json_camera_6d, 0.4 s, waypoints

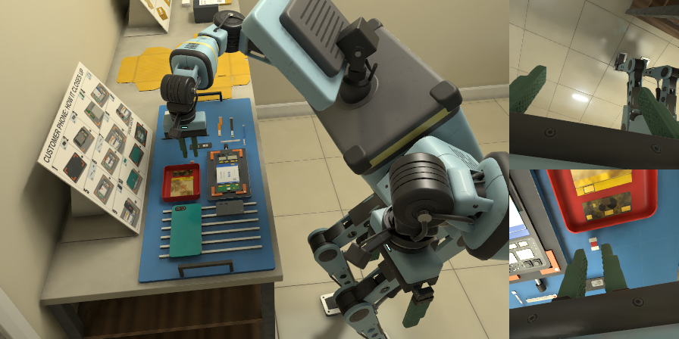R -181 -49 1235, 4 73 68, -99 9 -4, 19. L 210 178 674, 4 73 68, -27 -65 72, 110. Base. Camera 1662, -4 -73 -68
{"right": {"position": [-0.181, -0.049, 1.235], "rotation": [0.091, 0.672, -0.735, -0.995, 0.094, -0.037], "gripper": 0.019}, "left": {"position": [0.210, 0.178, 0.674], "rotation": [-0.963, 0.210, -0.169, -0.266, -0.645, 0.716], "gripper": 0.110}, "base": [0.000, 0.000, 0.000]}

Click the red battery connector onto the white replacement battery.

{"right": {"position": [-0.180, -0.027, 1.255], "rotation": [0.090, 0.673, -0.734, -0.995, 0.093, -0.038], "gripper": 0.019}, "left": {"position": [0.210, 0.178, 0.673], "rotation": [-0.963, 0.210, -0.169, -0.266, -0.645, 0.716], "gripper": 0.110}, "base": [0.000, 0.000, 0.000]}
